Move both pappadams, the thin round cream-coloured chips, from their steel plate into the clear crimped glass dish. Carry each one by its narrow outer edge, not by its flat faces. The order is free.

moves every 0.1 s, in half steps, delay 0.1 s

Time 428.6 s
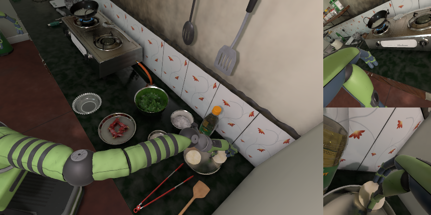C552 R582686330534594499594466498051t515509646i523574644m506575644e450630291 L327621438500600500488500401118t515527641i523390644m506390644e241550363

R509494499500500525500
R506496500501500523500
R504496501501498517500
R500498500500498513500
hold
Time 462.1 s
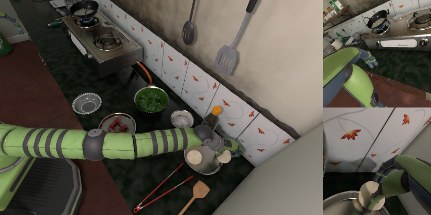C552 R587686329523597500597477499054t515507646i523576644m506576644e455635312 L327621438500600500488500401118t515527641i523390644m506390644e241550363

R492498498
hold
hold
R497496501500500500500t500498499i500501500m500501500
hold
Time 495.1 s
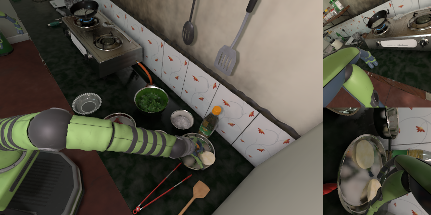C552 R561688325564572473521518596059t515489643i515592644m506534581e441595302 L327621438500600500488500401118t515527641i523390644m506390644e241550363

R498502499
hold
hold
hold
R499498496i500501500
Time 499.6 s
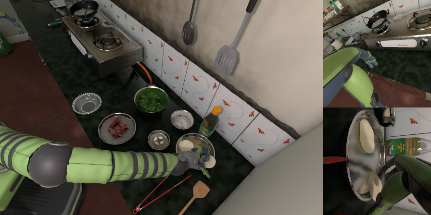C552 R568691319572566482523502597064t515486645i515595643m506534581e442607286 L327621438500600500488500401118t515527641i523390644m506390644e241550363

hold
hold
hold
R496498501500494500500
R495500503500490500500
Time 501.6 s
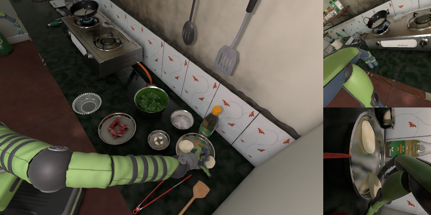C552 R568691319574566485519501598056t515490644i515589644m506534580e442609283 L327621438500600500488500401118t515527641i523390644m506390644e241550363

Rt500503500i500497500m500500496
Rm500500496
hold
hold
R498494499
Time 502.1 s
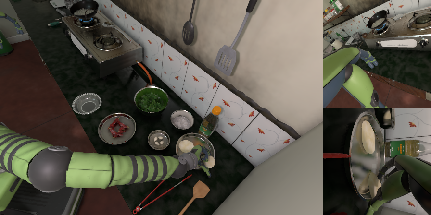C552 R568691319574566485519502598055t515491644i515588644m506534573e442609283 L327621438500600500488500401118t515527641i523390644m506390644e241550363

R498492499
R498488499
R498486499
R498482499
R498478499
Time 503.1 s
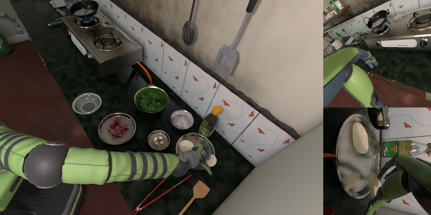C552 R568686319574566485518502598055t515491644i515588644m506534573e441606285 L327621438500600500488500401118t515527641i523390644m506390644e241550363

R498496499
hold
R496494499
R491484501
R485472501
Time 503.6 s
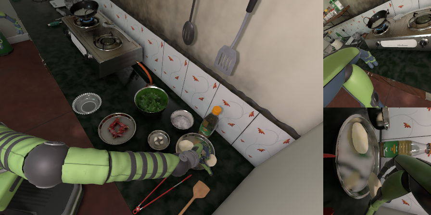C552 R568685319573566485519502598055t515491644i515588644m506534573e441605285 L327621438500600500488500401118t515527641i523390644m506390644e241550363

R473456504
R462448507
R446440516502498501500e460434500
R431440526501498504500e452424505
R414448537499496508500e449418515
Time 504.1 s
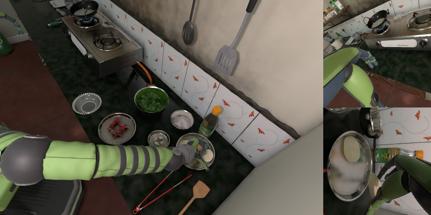C552 R560675322574566486518501598055t515491644i515588644m506534573e435596284 L327621438500600500488500401118t515527641i523390644m506390644e241550363

R405458545498494512500e448418525
R400470549498492514500e447422533
R398478553497492516500
R396482554497494516500
R397482557499494516500
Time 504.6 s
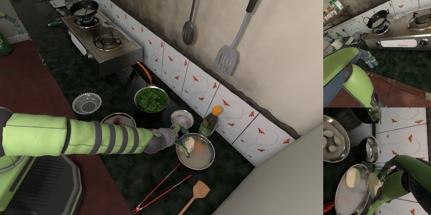C552 R538667333568573488513505599055t515491644i515588644m506534573e422577289 L327621438500600500488500401118t515527641i523390644m506390644e241550363

R396484554499492516500e445430579
R398484555497492516500e444434595
R398482555497492516500e439438598
R398482553497494516500e438448587
R397482552499494516500e436456574
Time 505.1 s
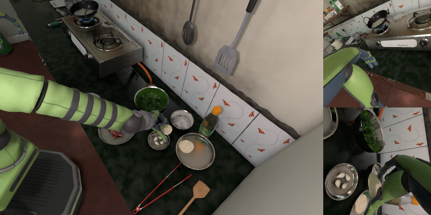C552 R512664347558581490506508599055t515491644i515588644m506534573e406559311 L327621438500600500488500401118t515527641i523390644m506390644e241550363

R396484554499492516500
R397484552499492516500
R397486551497492516500
R398490549497492516500e440476529
R395492550494490517500
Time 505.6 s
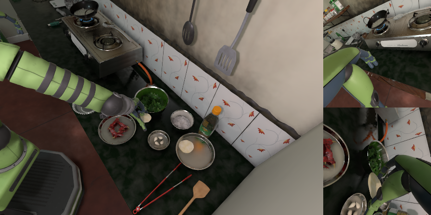C552 R490662358549587492500510600055t515491644i515588644m506534573e394553321 L327621438500600500488500401118t515527641i523390644m506390644e241550363

R394496547494486519500
R393498545491482520500
R393502545491480520500e454488525
R393504543491480520500e455490527
R392504540491480522500
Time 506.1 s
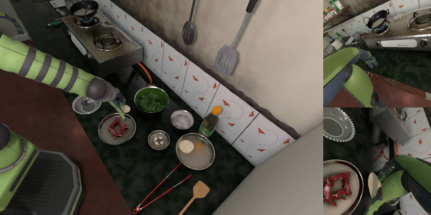C552 R465662370537592492485515598055t515491644i515588644m506534573e381549326 L327621438500600500488500401118t515527641i523390644m506390644e241550363

R392506540491480522500
R392504540489480520500e463496517
R392506540489480520500e465496518
R392508540492482518500e468498515
R393514539494484519500e476498509
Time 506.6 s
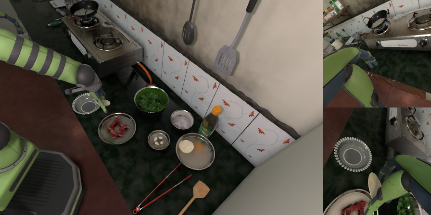C552 R437664380522597488466519592055t515491644i515588644m506534573e370547332 L327621438500600500488500401118t515527641i523390644m506390644e241550363

R400520535495486515500e482498505
R411526528496490511500e489498503
R426530520498494506500
R441532512
R458530507
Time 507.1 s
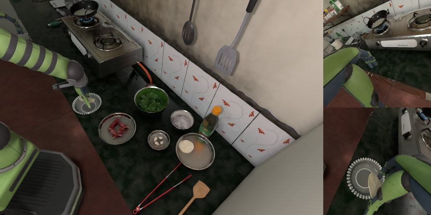C552 R417671387516598486458519589055t515491644i515588644m506534573e367547332 L327621438500600500488500401118t515527641i523390644m506390644e241550363

R472524503
R485514501
hold
hold
hold
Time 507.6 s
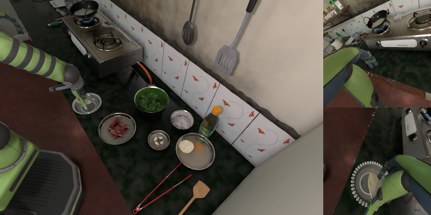C552 R413674387516598487458519589055t515491644i515588644m506534573e369547331 L327621438500600500488500401118t515527641i523390644m506390644e241550363

R499502497496502505500
R498504499492504510500
R500508500491504516500
R500510500490504518500
R498514499487506521500
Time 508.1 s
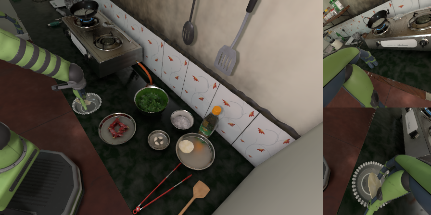C552 R413676387509598482458520589055t515491644i515588644m506534573e373547332 L327621438500600500488500401118t515527641i523390644m506390644e241550363

R498516499486506523500e601524468
R498514499486506523500e631538433
R501510498489506522500e650556408
R500510500487506519500e638566419
R502510501487506519500
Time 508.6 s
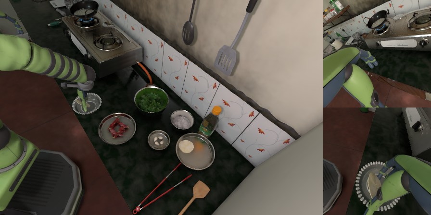C552 R412679387489595471459522588055t515491644i515588644m506534573e404558318 L327621438500600500488500401118t515527641i523390644m506390644e241550363

R499514502488504517500
R498518499491504514500
R497522497495502509500
R495526496
R494524498
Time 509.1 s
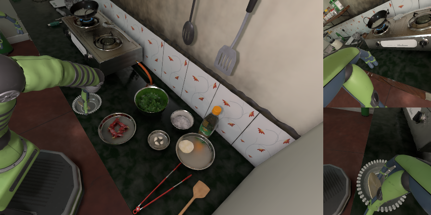C552 R412684386479591465458524588055t515491644i515588644m506534573e418567315 L327621438500600500488500401118t515527641i523390644m506390644e241550363

R496516499
R499508497
hold
hold
R498498499
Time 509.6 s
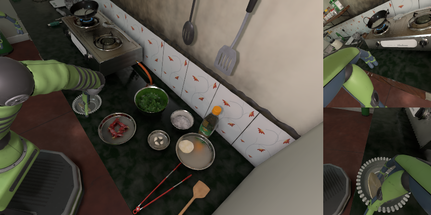C552 R411687386479591465458524588055t515491644i515588644m506534573e420569315 L327621438500600500488500401118t515527641i523390644m506390644e241550363

hold
hold
R499500497i501498500
Rt500499500i500500501
Ri500501500
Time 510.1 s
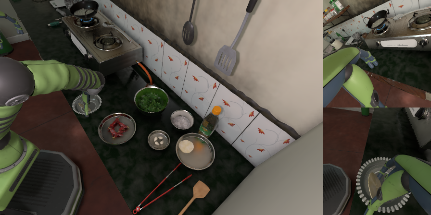C552 R411687386479591465458524588056t515491644i515589644m506534573e420569315 L327621438500600500488500401118t515527641i523390644m506390644e241550363

Rt500497503i500502500
Rt500499500i500502499
Rt500497499i500505500m500500502
R498492499t500498499m500500504
R498482499t500500498m500500505
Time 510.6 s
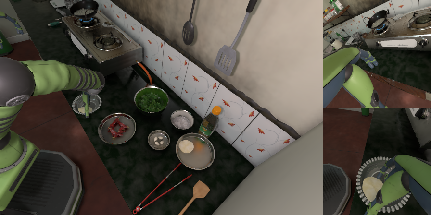C552 R411687386479591465458524588061t515488645i515594644m506534575e420569315 L327621438500600500488500401118t515527641i523390644m506390644e241550363

R498462499m500500505
R499444497
R499430497m500500502
R499428497
R496448499
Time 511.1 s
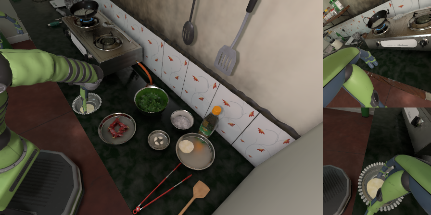C552 R412676386479591465458524588062t515488642i515594644m506533580e412562316 L327621438500600500488500401118t515527641i523390644m506390644e241550363

R496474499
hold
hold
hold
hold
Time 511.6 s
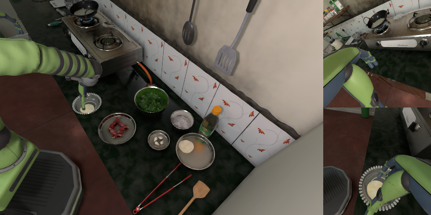C552 R411672387479591465458524588061t515488642i515594644m506533581e404557318 L327621438500600500488500401118t515527641i523390644m506390644e241550363

Rt500498500i501502500m500500505
Rt500493501i504508501m499503524
Rt500488499i506513500m498534552
Rt500487498i507513500m499559553
Rm501568534
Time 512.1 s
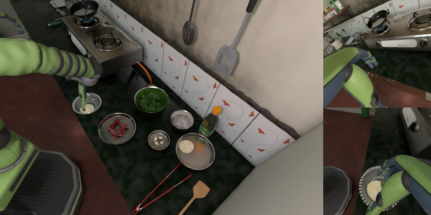C552 R411672387479591465458524588084t515479643i520605644m505550623e404558318 L327621438500600500488500401118t515527641i523390644m506390644e241550363

Rm502537510
Rm501522501
hold
hold
hold
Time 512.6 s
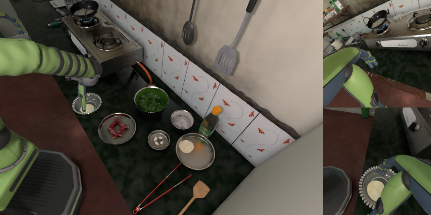C552 R411672387479591465458524588118t515473641i523610644m506610644e404558318 L327621438500600500488500401118t515527641i523390644m506390644e241550363

R511488491503508499500t500507502i500497500m500497500
R527478482507514498500t500512502i500492500m500491500e414460552
R542470474514524496500t500512504i500489499m500488500e393456564
R554464469521530494500t500512500i500490499m500488500e410468542
R566464465523534495500t500509500i500489500m500488500e440480516
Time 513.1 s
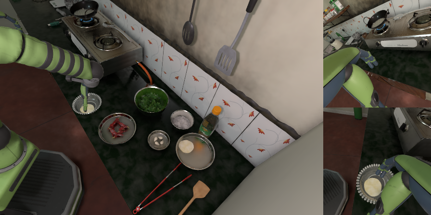C552 R417668384477593473468519593101t515485644i523600644m506600644e392552326 L327621438500600500489500401118t515527641i523390644m506390644e241550363

R574466461521536494500t500510499i500487500m500488500e463488505
R578470460516536490500t500506500i500487500m500488500e477494501
R582474462513538487500i500488500m500488500e483494494
R586478461509540484500t500504498i500490500m500494500e492498491
R591482460509540484500t500506499i500495500m500495500e500500494
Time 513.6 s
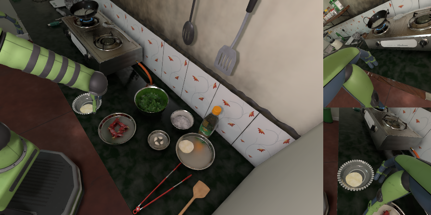C552 R437661376480598495501505600069t515496644i523580644m506580644e382549327 L327621438500600500488500401118t515527641i523390644m506390644e241550363

R590486462507540485500t500507501i500497500m500496500
R588490462507540485500t500504501m500497500
R585490465509540484500t500504501
R585488465509540484500t500500499
R585488467509538484500t500505501i500496499m500498499
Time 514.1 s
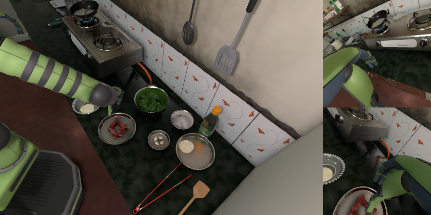C552 R459659369491599507533497594060t515502645i523577644m506577644e384549325 L327621438500600500488500401118t515527641i523390644m506390644e241550363

R583490466507538484500t500501500i500499500m500499500
R583492466507540484500t500504501i500498500m500499500
R583490466509540484500t500501500i500502501m500501501
R585492467509540484500m500501500
R582494468509540484500
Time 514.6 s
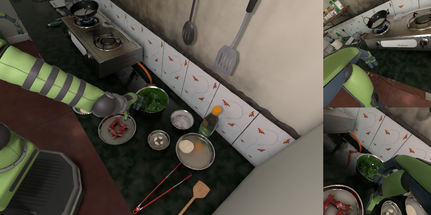C552 R478657362505599514557486581056t515505646i523575644m506576644e387550323 L327621438500600500488500401118t515527641i523390644m506390644e241550363

R582498468507540484500
R585500467507540484500
R592508465507538484500
R601514461507534485500
R606522459504532487500
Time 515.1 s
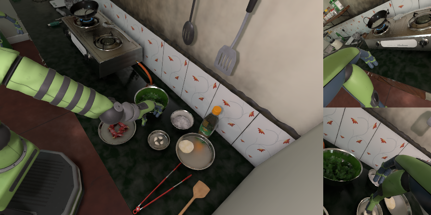C552 R502658354522596516578473556056t515505646i523576644m506577644e397554317 L327621438500600500488500401118t515527641i523390644m506390644e241550363

R610526458502532486500
R609530458502532486500
R609534458504530487500
R609536458504530487500
R610536458502530486500
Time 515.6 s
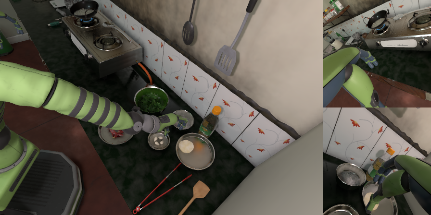C552 R526665345533594512586465536056t515505646i523576644m506577644e411562313 L327621438500600500488500401118t515527641i523390644m506390644e241550363

R610534460502530486500
R607534461502530486500e571562555
R600532463502528488500e564562569
R593528467502526488500e557564582
R586524469502526488500e552570591
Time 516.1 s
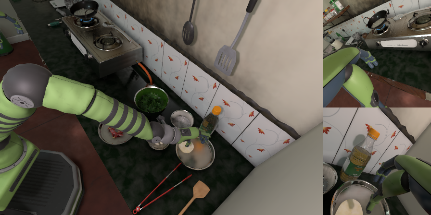C552 R551674336543590506589457514056t515505646i523576644m506577644e428576320 L327621438500600500488500401118t515527641i523390644m506390644e241550363

R583522470502524488500e550580598
R575518476501520490500e543582594
R559512481501516490500e533572574
R539506490501512492500e521552551
Re512530529
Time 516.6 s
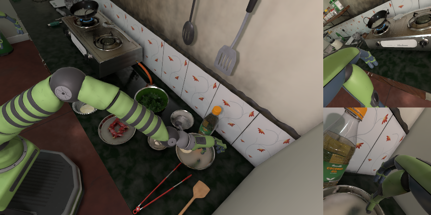C552 R569679330549587500587451499056t515505646i523576644m506577644e439593339 L327621438500600500488500401118t515527641i523390644m506390644e241550363

R507498498499502497500
hold
hold
hold
R499510489
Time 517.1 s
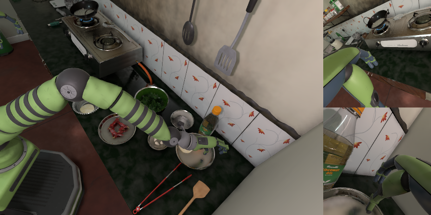C552 R571680329550587498587450498056t515505646i523576644m506577644e440596342 L327621438500600500488500401118t515527641i523390644m506390644e241550363

R502522480e513526504
R506528475e517532506
R507522477e516530503
R511512478e515524494
R516506478e514524490
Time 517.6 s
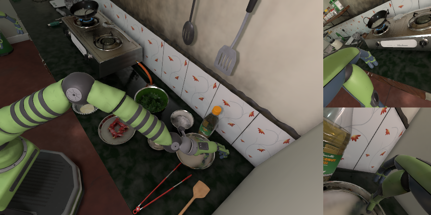C552 R572685325550587498587450498056t515505646i523576644m506577644e443602342 L327621438500600500488500401118t515527641i523390644m506390644e241550363

R519498481
R514498482
R511498487
R507498492
R509496490
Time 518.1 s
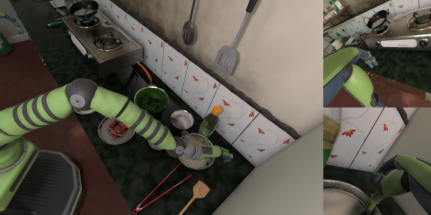C552 R576685322550587498587450498056t515505646i523576644m506577644e445604340 L327621438500600500488500401118t515527641i523390644m506390644e241550363

R512496489
R517496487
R520498485
R522498484
R524498485
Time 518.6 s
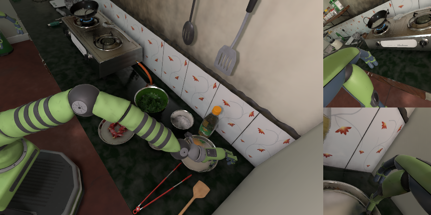C552 R580685319550587498587450497057t515505646i523576644m506577644e447607336 L327621438500600500488500401118t515527641i523390644m506390644e241550363

R528496486
R528496486
R529498488
R528498490
R530498493
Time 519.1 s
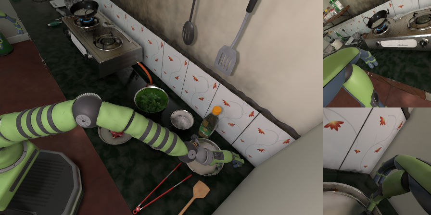C552 R587686317550587498587450498057t515505646i523576644m506577644e450612329 L327621438500600500488500401118t515527641i523390644m506390644e241550363

R527496494
R525498495
R521494494
R516494495
R510494495
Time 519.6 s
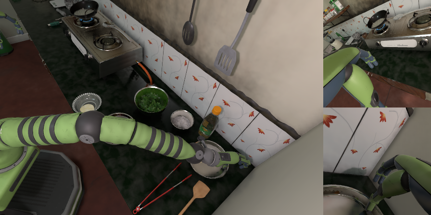C552 R593686316550587498587450498057t515505646i523576644m506577644e452620320 L327621438500600500488500401118t515527641i523390644m506390644e241550363

R506496496
hold
hold
hold
hold
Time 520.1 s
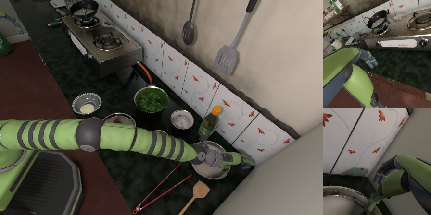C552 R595685315550587498587450498057t515505646i523576644m506577644e453623315 L327621438500600500488500401118t515527641i523390644m506390644e241550363

hold
R496498501
hold
hold
hold
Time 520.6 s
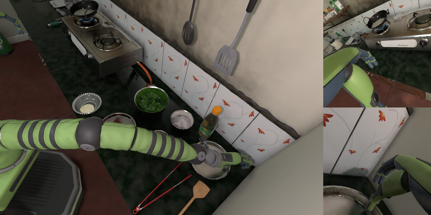C552 R594685315550587498587450498057t515505646i523576644m506577644e453623316 L327621438500600500488500401118t515527641i523390644m506390644e241550363

hold
hold
R496498499
hold
hold
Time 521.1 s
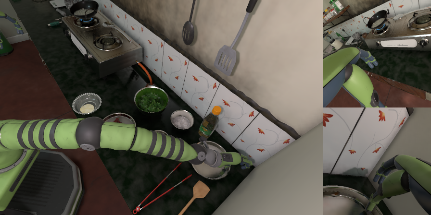C552 R594685315550587498587450498057t515505646i523576644m506577644e453623316 L327621438500600500488500401118t515527641i523390644m506390644e241550363

R491494501500494500500t500496499i500504499m500504500
R487488502500488500500t500490498i500510499m500510500e496486473
R482482503500478500500t500488498i500512500m500512500e490480461
R479480508501470498500
R472482510502464501500
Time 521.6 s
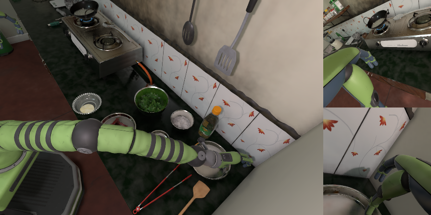C552 R593684316550586502586450505077t515495644i523587644m506587644e452620312 L327621438500600500488500401118t515527641i523390644m506390644e241550363

R467484510500460500500
R462486513498462508500
R460486514494464513500
R455490521489468520500
R453496522486470523500
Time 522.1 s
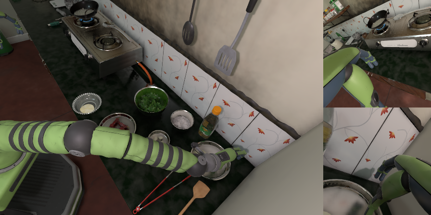C552 R585681320543589515583455532082t515493644i523589644m506589644e450615308 L327621438500600500489500401118t515527641i523390644m506390644e241550363

R452500524486472525500
R453502522486472525500
R452504524484472524500
R452504524484472524500
R452504524483470526500
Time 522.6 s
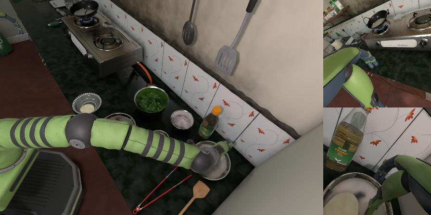C552 R572682326520597509579478557082t515493644i523589644m506589644e450614314 L327621438500600500488500401118t515527641i523390644m506390644e241550363

R455504523485472527500
R457504522486474523500
R462502519489478520500
R470500515491484514500
R478500510494488511500
